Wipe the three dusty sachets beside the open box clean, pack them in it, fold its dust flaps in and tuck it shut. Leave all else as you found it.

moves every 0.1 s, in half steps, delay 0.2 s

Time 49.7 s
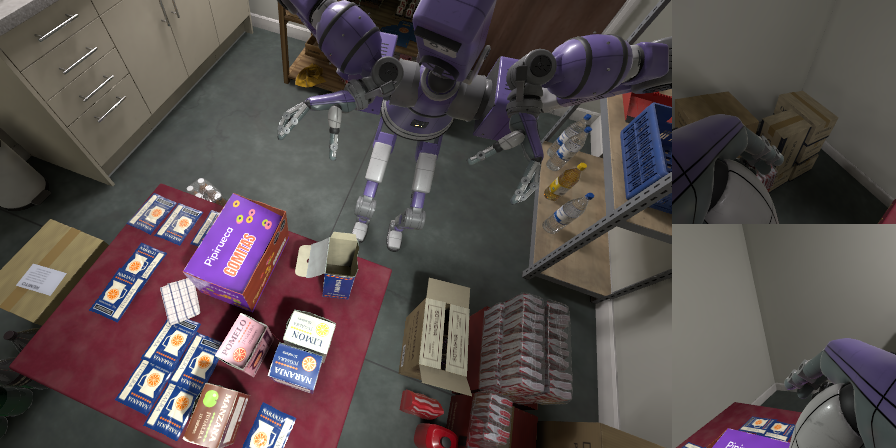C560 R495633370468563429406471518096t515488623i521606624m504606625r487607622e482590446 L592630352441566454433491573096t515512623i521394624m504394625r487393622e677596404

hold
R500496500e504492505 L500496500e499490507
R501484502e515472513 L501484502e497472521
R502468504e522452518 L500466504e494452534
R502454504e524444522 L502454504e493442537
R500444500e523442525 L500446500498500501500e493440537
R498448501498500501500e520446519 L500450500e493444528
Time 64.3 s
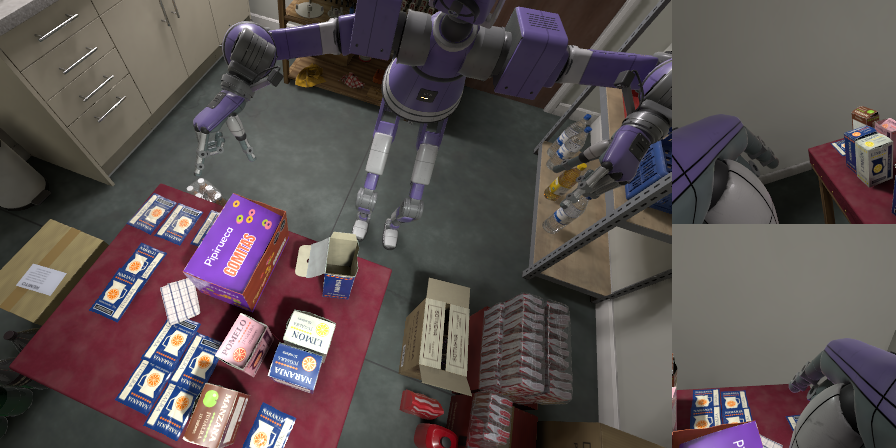C560 R452635356509587452422476442072t515488623i516606624m506544574r490540566e455637458 L618620342452588495534524591072t515512623i515395624m507456574r490460566e700608417

L500500500 B499477512
B498474514
B498470516
B498468516
B498466517
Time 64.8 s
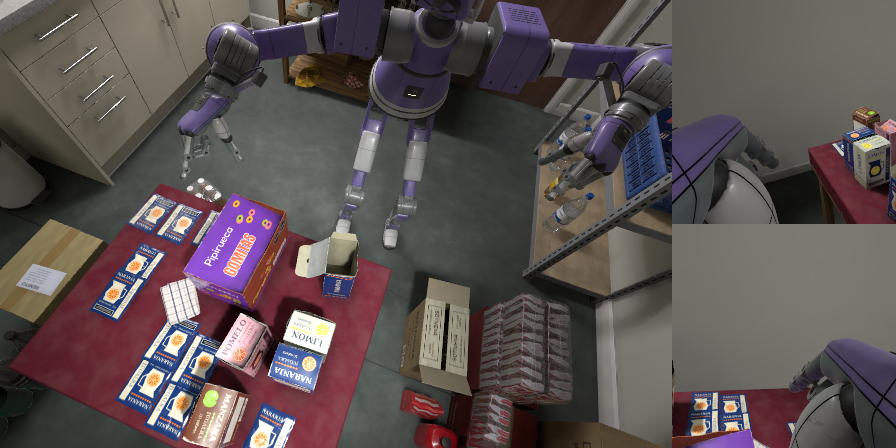C560 R446635353511588453425476439072t515488623i516606624m506544574r490540566e445636456 L612620347452587493530524592072t515512623i515395624m507456574r490460566e691609424

B498465518
B498463519
B498461520
B498460521
B498460521
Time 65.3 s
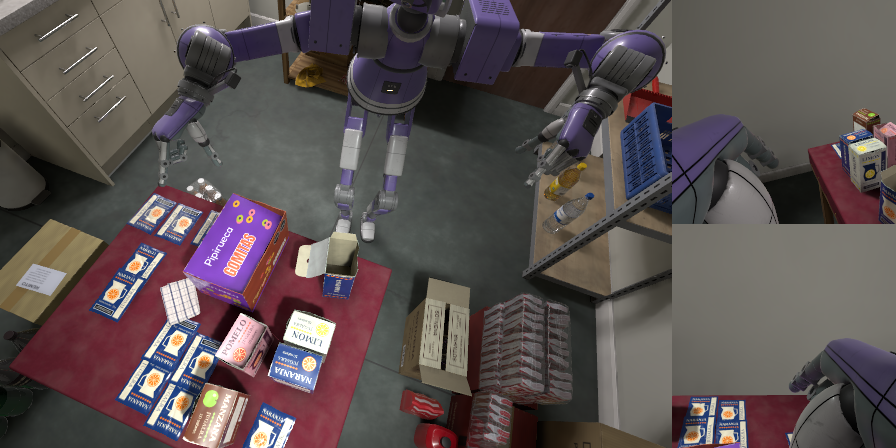C560 R436635349514588454429476434072t515488623i516606624m506544574r490540566e428636451 L602620353453587490524524594072t515512623i515395624m507456574r490460566e676609436

B498459522
B498460521
B498460520
B497461520
B497462520
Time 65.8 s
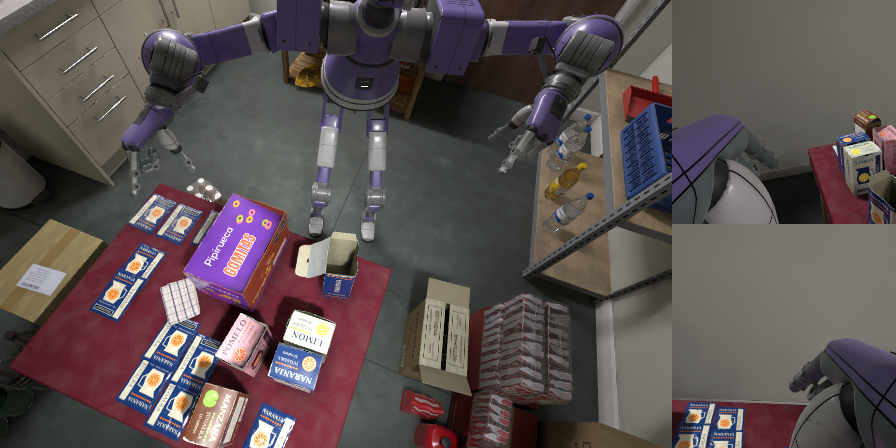C560 R424635343518588455434476428072t515488623i516606624m506544574r490540566e409636445 L590620360454588486516524596072t515512623i515395624m507456574r490460566e658609448

B498463520
B498464519
B498465518
B498468516
B498470515
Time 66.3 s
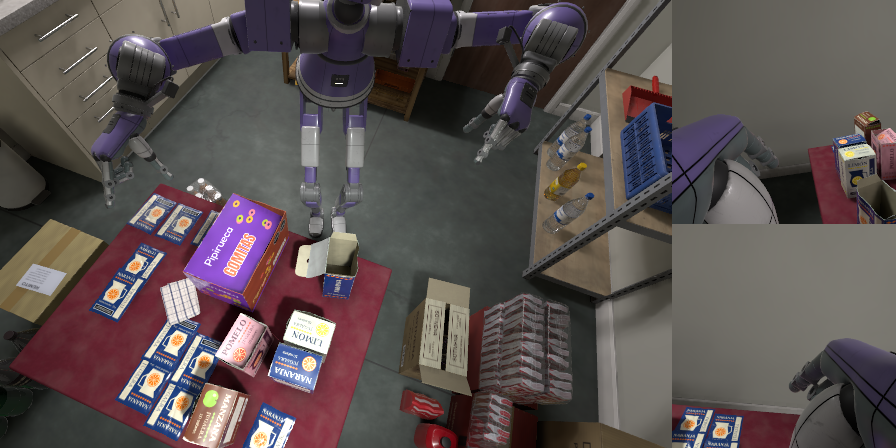C560 R414635337521588456439477424072t515488623i516606624m506544574r490540566e392636437 L578620366455588483509524597072t515512623i515395624m507456574r490460566e640609459

B499473514
B499476513
B499479511
B498482509
B499485508
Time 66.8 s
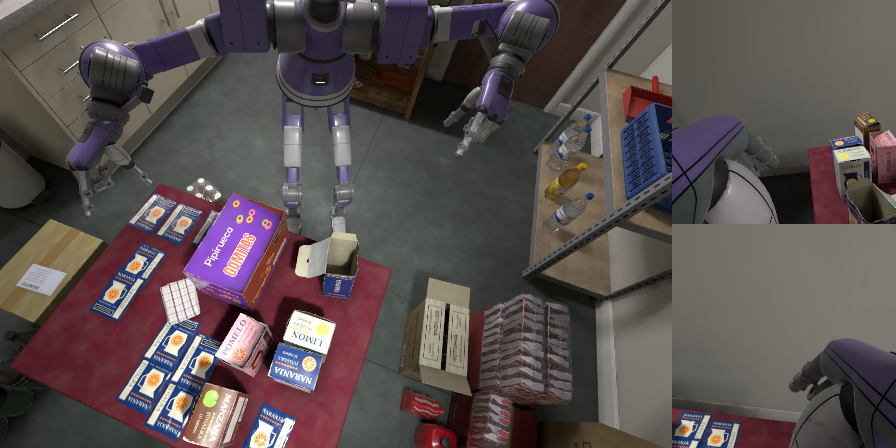C560 R407635332523588458444477421072t515488623i516606624m506544574r490540566e379636430 L569620369456588481504524597072t515512623i515395624m507456574r490460566e625609466

B499489506
B500492504
B500495502
hold
hold
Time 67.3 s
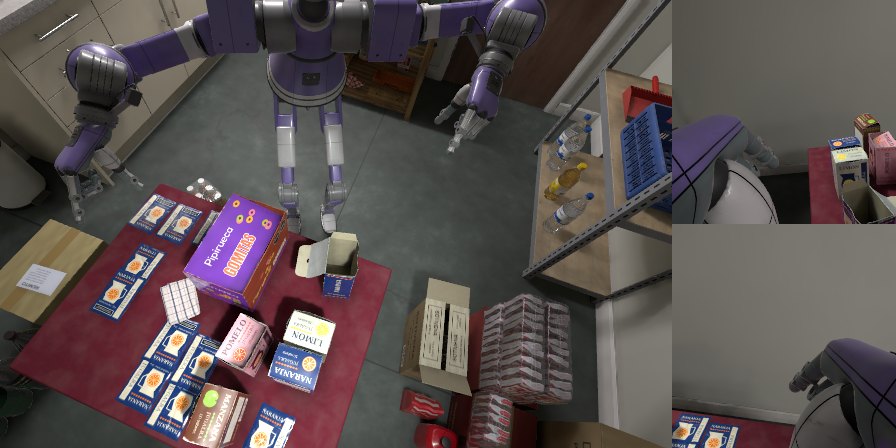C560 R404635330524587458445477420072t515488623i516606624m506544574r490540566e373637427 L565620371456588480502524597072t515512623i515395624m507456574r490460566e618609469

hold
hold
hold
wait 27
R499478494501496497500t500502501i500498501
R497468488502494495500t500507501i500493501
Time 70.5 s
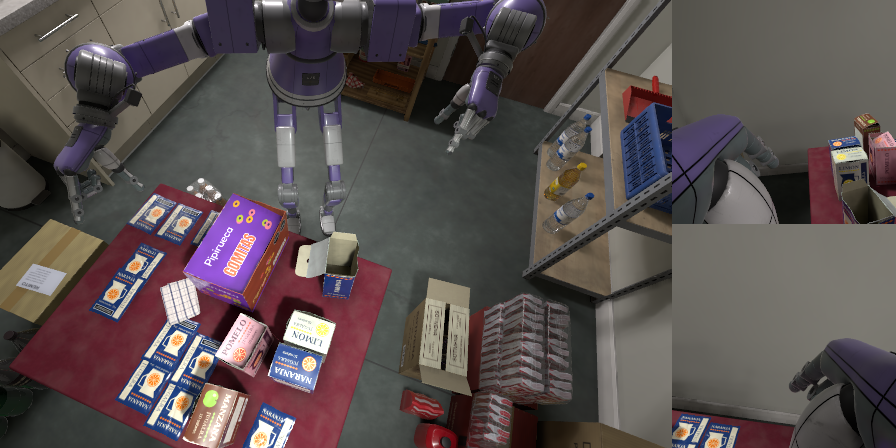C560 R404635330524588458445476420072t515488623i516606624m506544574r490540566e372637427 L565620371456588480502524597072t515512623i515395624m507456574r490460566e618609469

R495512476504488489500t500512501i500489501
R495576467506482486500t500514501i500488501
R493612461506478484500i500487500
R493622461505478482500i500487500
R493624463505480482500t500503498i500495500
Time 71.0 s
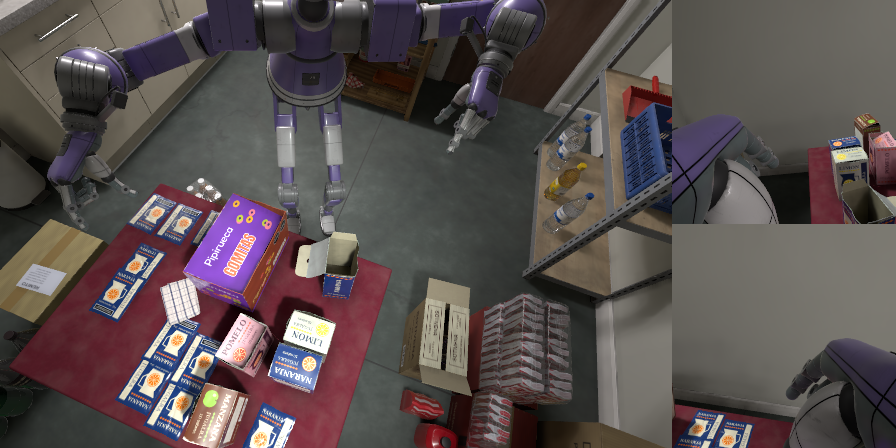C560 R404638325533587463451483415056t515498625i516594625m506544574r490540566e374639425 L565620371456588480502524597072t515512623i515395624m507456574r490460566e618609469

R493620463506480484500t500507499i500496500
R493622463506480486500t500504500i500494500r500500499
R493622463506482484500t500518499i501478497m500500497r500500497
R493624463506482484500t500503500i499500500m501500500r499500500
R494614465505482487500m500500501r500500501
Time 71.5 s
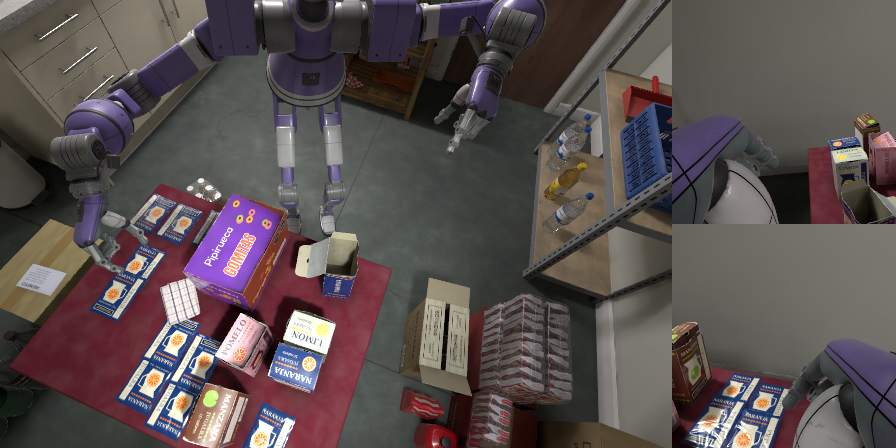C560 R402670316553582477467494406039t515509624i516582625m506544574r490540566e380653423 L565620371456588480502524597072t515512623i515395624m507456574r490460566e618609469

R496572478503488492500m500500502
R498528492i500504500
hold
hold
hold
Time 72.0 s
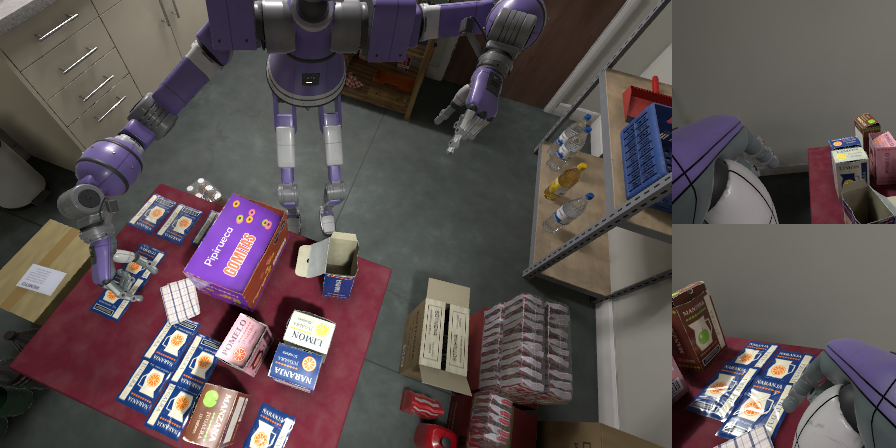C560 R402692310563576487479500402036t515512624i515582625m506544574r490540566e391660413 L565620371456588480502524597072t515512623i515395624m507456574r490460566e618608469

hold
R500500500
hold
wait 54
R528536493
R553570486
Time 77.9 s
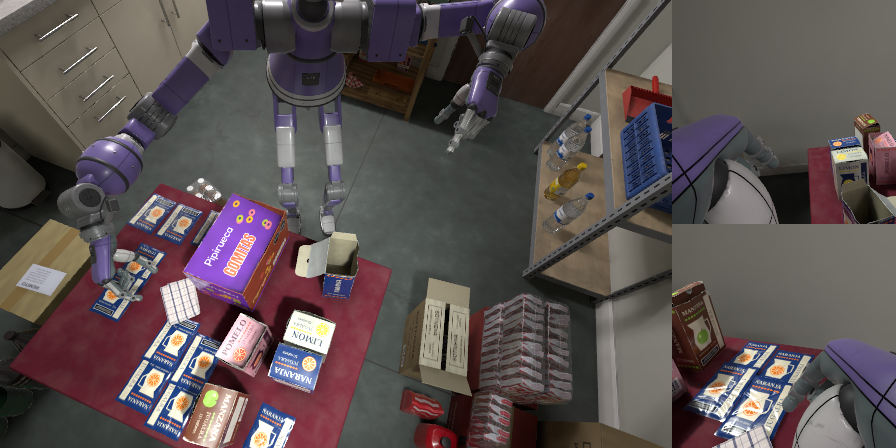C560 R402692310563577486478500402036t515512624i515582625m506544574r490540566e390660413 L565620371456588480502524597072t515512623i515395624m507456574r490460566e618609469

R561586484
R549576487
R531566494
R513550498
R502528499
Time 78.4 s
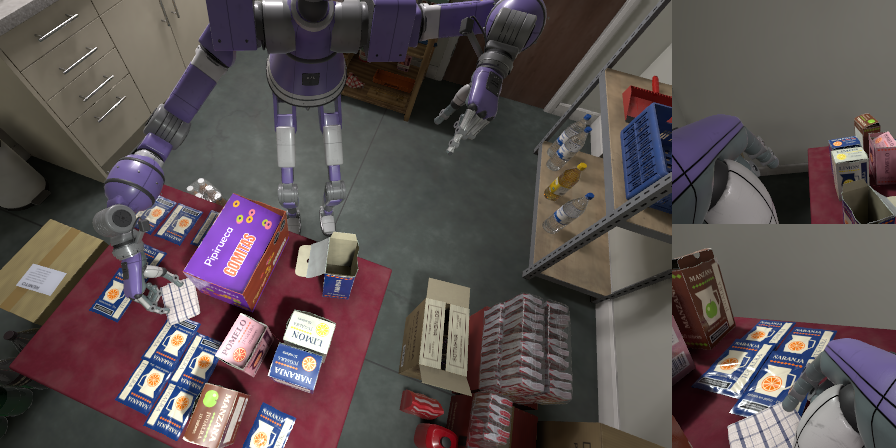C560 R413709307563576487479500402036t515512624i515582625m506544574r490540566e398667410 L565620371456588480502524597072t515512623i515395624m507456574r490460566e618608469

hold
R500506500
hold
Rt499500500
R501504502i499501500
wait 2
Ri499501500
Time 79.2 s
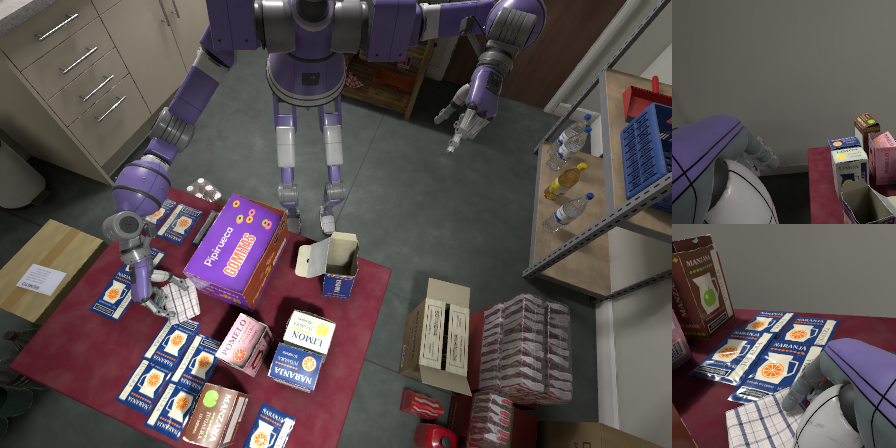C560 R414713306563576486478500402036t515512624i515582625m506544574r490540566e401669409 L565620371456588480502524597072t515512623i515395624m507456574r490460566e618609469

hold
hold
Ri499501500
Ri498502500
hold
Rt498501500
hold
hold
Rt499500500i499501501
hold
hold
Ri499502500
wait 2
Rt500501500i500502499
Rt500505500i500497499
Ri500495500
Ri500495500
Rt500504500i500495500
Rt500504500i500495500
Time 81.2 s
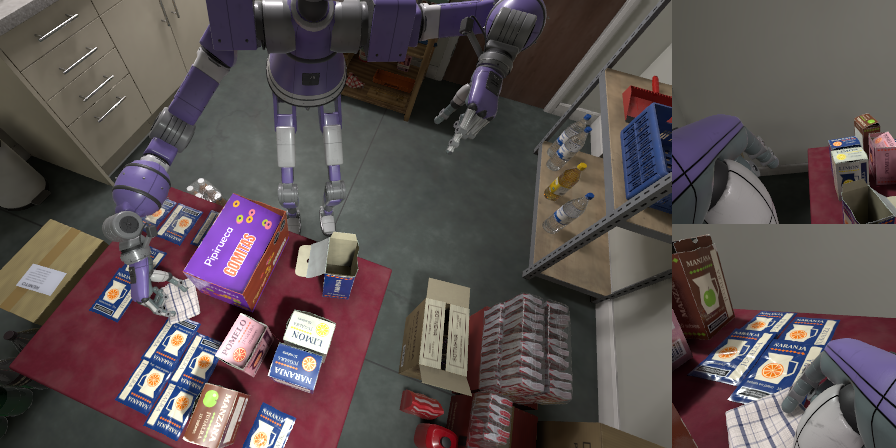C560 R414713306563576486478499402032t515515624i515579626m506544574r490540566e401669410 L565620371456588480502524597072t515512623i515395624m507456574r490460566e618609469

Rt500504500i500495500
Rt500504500i500495500
Rt499504500i499494500
Rt499505500
Ri499494500
Rt500505500i500493500
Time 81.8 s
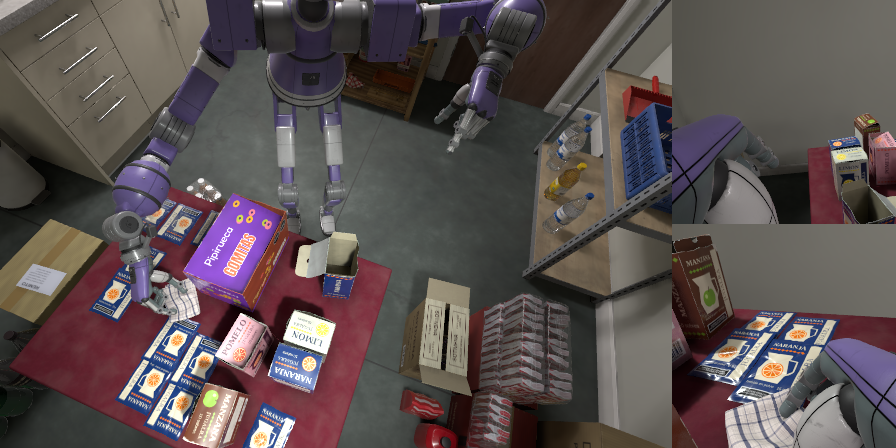C560 R414713306563576486478500402025t516519625i516574626m506544574r490540566e401669410 L565620371456588480502524597072t515512623i515395624m507456574r490460566e618609469

Rt500505500i500493500
Rt499505499i500492499
Rt499506499i500492499
Rt499506499i500492499
hold
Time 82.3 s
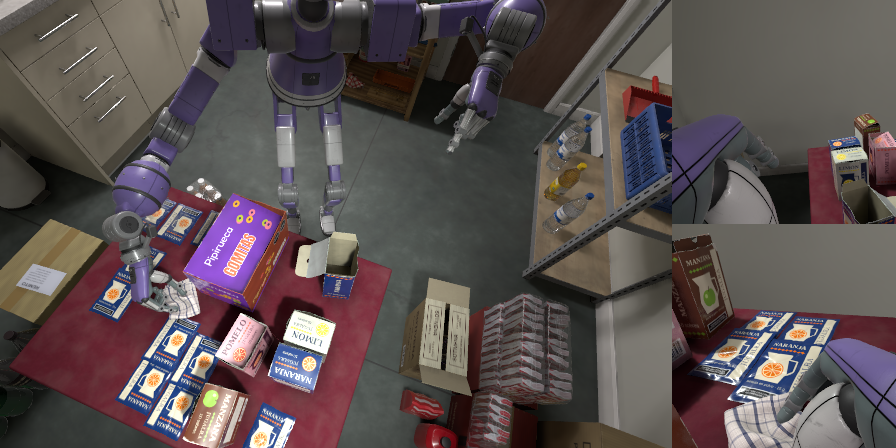C560 R414713306563576486478500402015t516525625i515567626m506544574r490540566e401669410 L565620371456588480502524597072t515512623i515395624m507456574r490460566e618609469

Ri500494500
Rt500504500i501495500
Rt499504500i501494500
Rt499504500i501493499
Rt499505500i501493499
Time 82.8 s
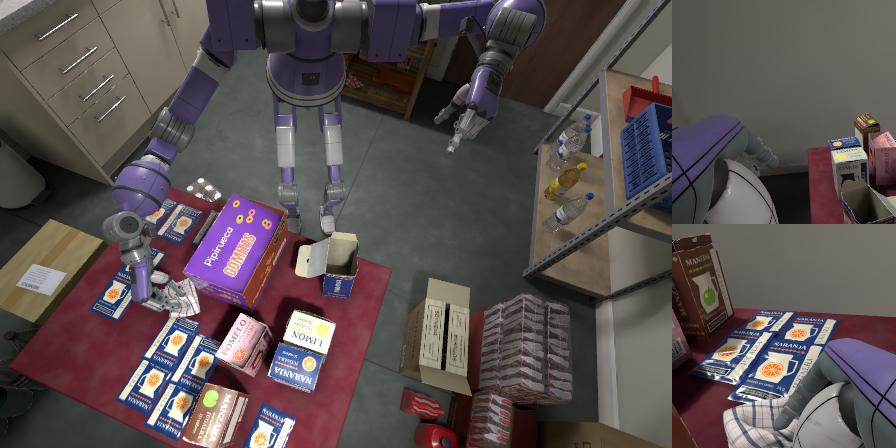C560 R414713306563576486478500402007t516529624i516559626m506544574r490540566e401669409 L565620371456588480502524597072t515512623i515395624m507456574r490460566e618609469

Rt499506500i501493499
Rt499506500
Rt499507500i501495499
Rt499508499
Rt499509497i500494498
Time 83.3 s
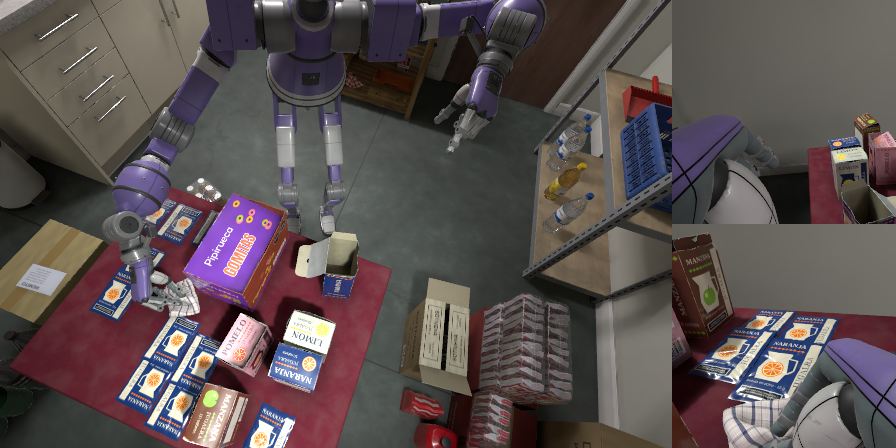C560 R414713307563576486478500402000t516533625i517552626m506544574r490540566e401669409 L565620371456588480502524597072t515512623i515395624m507456574r490460566e618609469

Rt500516495i502487495m500500497r500500497
Rt501521492i503481492
Rt501522492m500500497r500500497
Ri503481492m500500497r500500497
Rm500500497r500500497
Rt501523492m500500497r500500497
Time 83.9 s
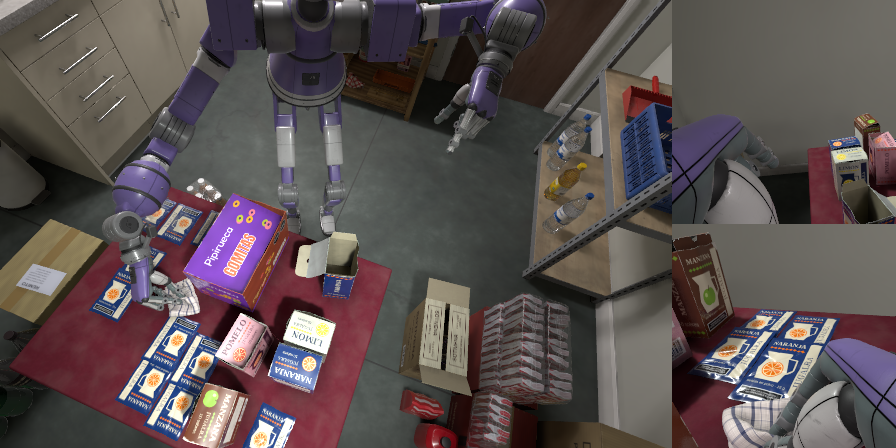C560 R414713307563577486478500402000t516535625i517550625m506544571r490540563e401669409 L565620371456588480502524597072t515512623i515395624m507456574r490460566e618609469

R496486500i504481492m500500497r500500497
R489460501m500500497
R480436501t501524492m500500497r500501497
R472426502m500500497
R467434520m500500497
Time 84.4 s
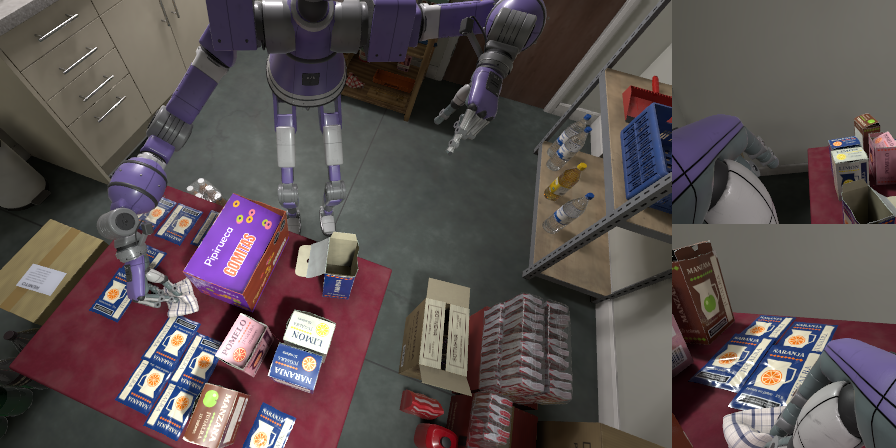C560 R412708307563577486478500402000t516534626i517549625m506544566r490540559e399668410 L565620371456588480502524597072t515512623i515395624m507456574r490460566e618609469

R463444547m500501498r500501499
R458462578500502500500
R449474598r500501499e431482602
R445482611r499501499
R443486612501500497500
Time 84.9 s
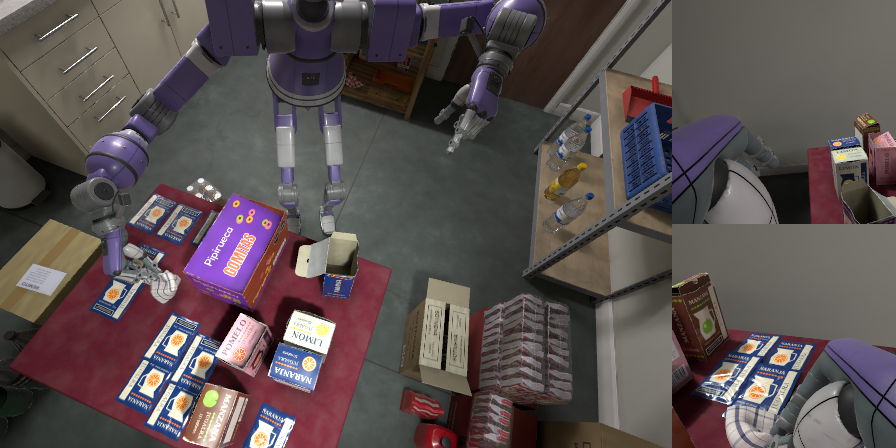C560 R403694318562577485477500403000t516535626i517550625m506545563r490542556e388663420 L565620371456588480502524597072t515512623i515395624m507456574r490460566e618609469

R439490614501502497500
R439492614
R440494615
R441492613502500499500
R437494614502502499500
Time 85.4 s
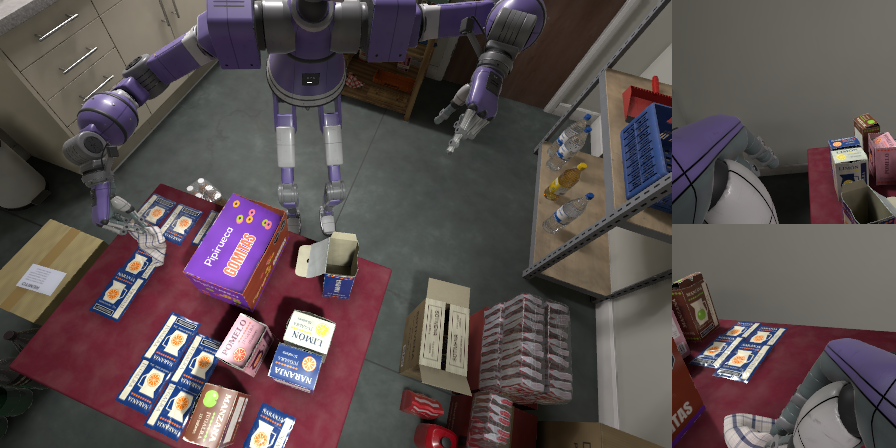C560 R388690348562577484475500403000t516535626i517550625m506545563r489543555e377659449 L565620371456587479502524597072t515512623i515395624m507456574r490460566e618609469

R437494614
R439494614500502500500
R440494611
R455496582
R477500540
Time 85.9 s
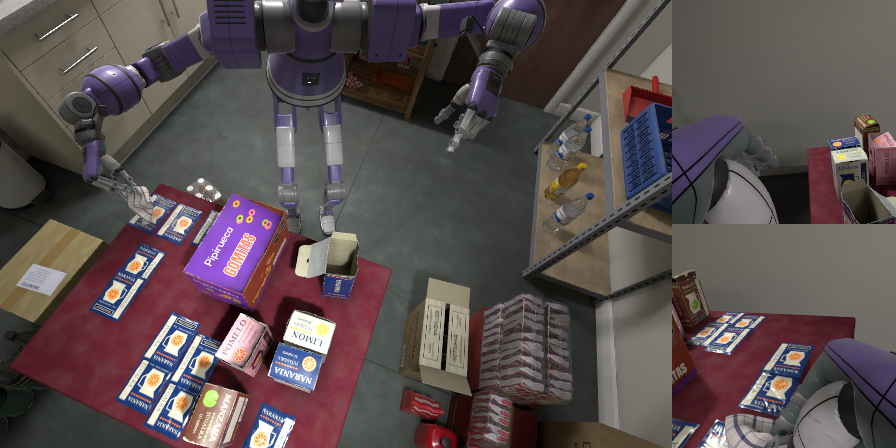C560 R373688377562577482473499404000t516535626i517550625m506545563r489543555e381662472 L565620371456587480502524597072t515512623i515395624m507456574r490460566e618609469

hold
R500502500
hold
hold
hold
hold
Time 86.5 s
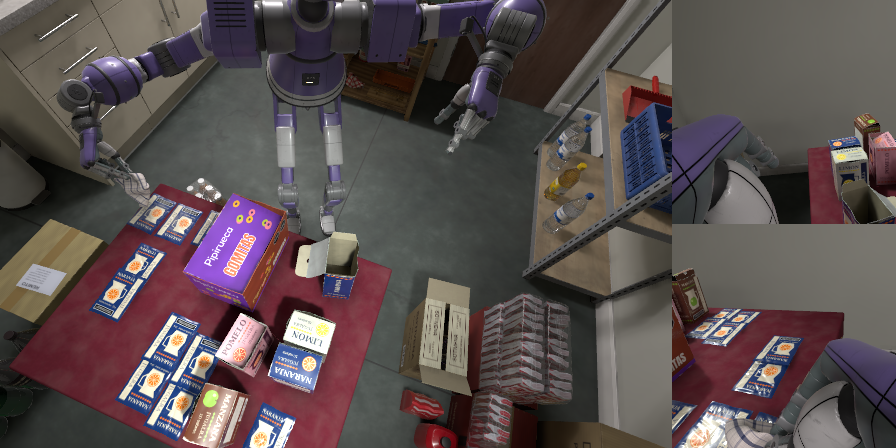C560 R368688385562577483474500404000t516535626i517550625m506545563r489543555e384662478 L565620371456588480502524597072t515512623i515395624m507456574r490460566e618609469

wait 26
R500462500
R501432502500504500500
R510446502500518500500
R522490505502534499500
R529550506502544499500
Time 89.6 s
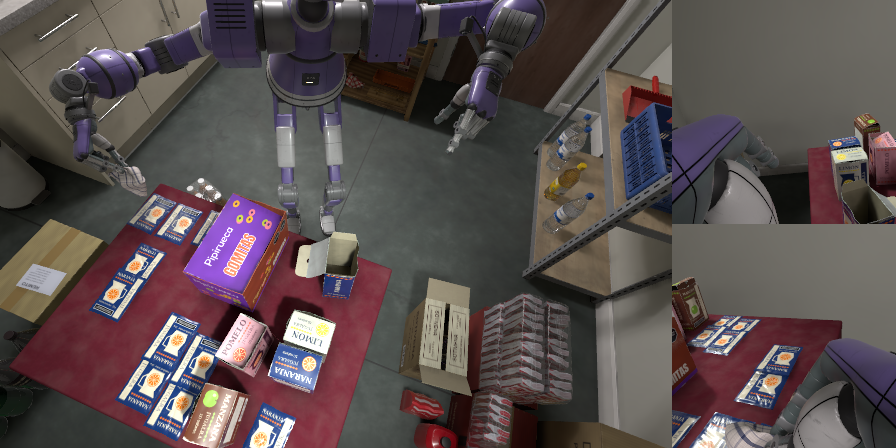C560 R368679385561577481471500404000t516535626i517550625m506545563r489543555e382660478 L565620371456588480502524597072t515512623i515395624m507456574r490460566e618609469

R534594506500546500500
R531602505497538499500
R526590503497528499500
R514574502500518500500
R506564499500512500500
